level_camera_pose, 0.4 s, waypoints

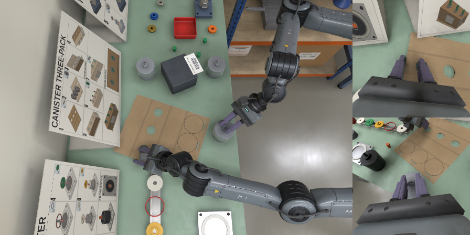R 201 859 258, -60 69 -39, -55 0 84, 24. L -112 935 164, -68 69 23, 32 0 95, 37. Base. Camera 954, 2 95 32, 100 -3 0
R550715314440569461445500584024 L472734291432569523532500595037 B500500500

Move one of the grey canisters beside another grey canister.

R550715314440569461445500584000 L472734291432569523532500595000
